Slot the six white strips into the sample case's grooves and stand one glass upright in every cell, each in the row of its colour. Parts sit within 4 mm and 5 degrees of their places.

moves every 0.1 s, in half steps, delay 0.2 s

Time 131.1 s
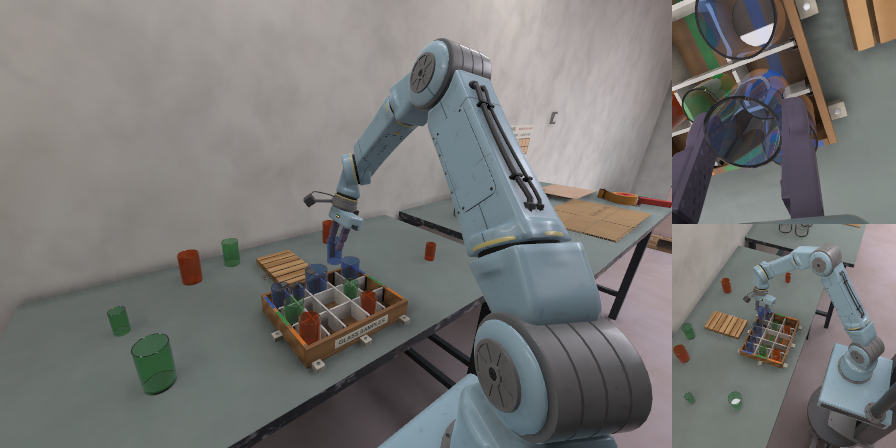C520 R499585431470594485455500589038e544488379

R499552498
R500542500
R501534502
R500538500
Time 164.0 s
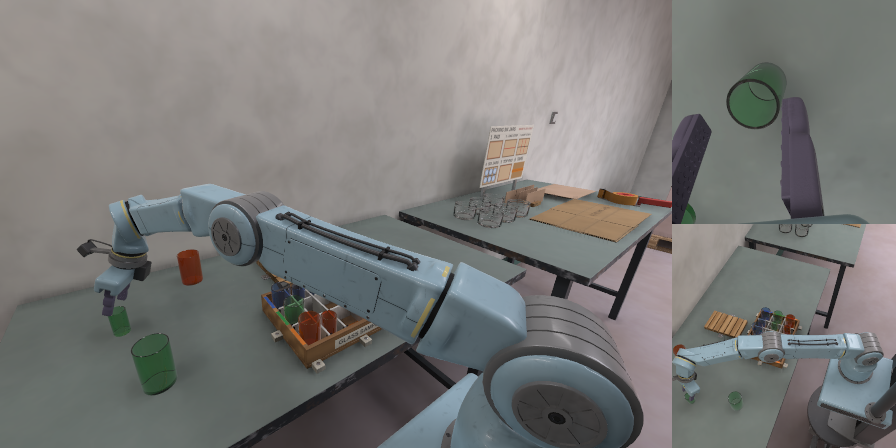C520 R380603392467594496486500599046e468542357

R501516497
R500506500
hold
R500500500500500500460
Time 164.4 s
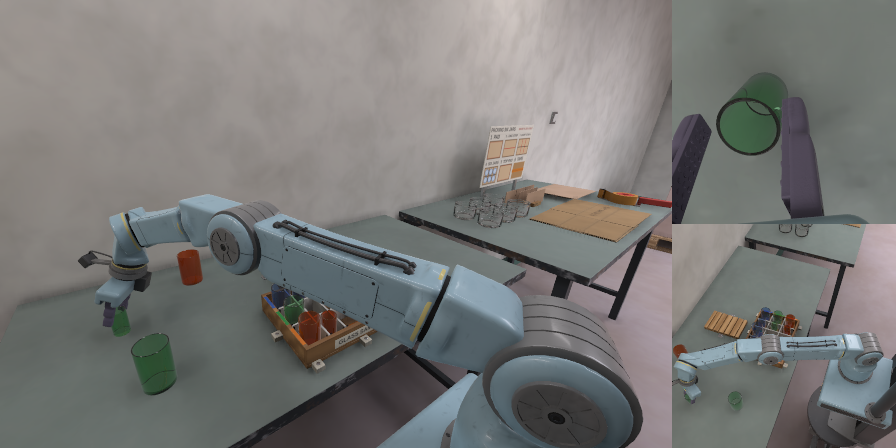C520 R379608392467594496487500599046e468546357

R500500500500500500460
R500500500500500500460
R500500500500500500465
hold
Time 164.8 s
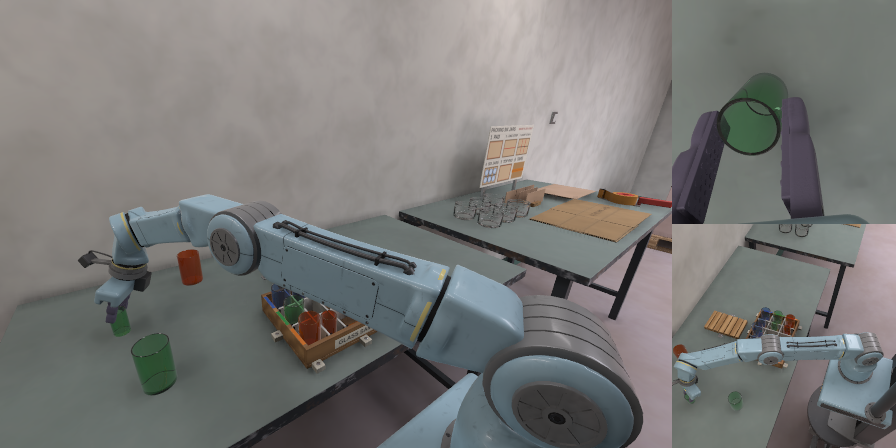C520 R379608392467594496487500599033e468546357

hold
R500498500
R500482500
R503462501500498500500
R512436501
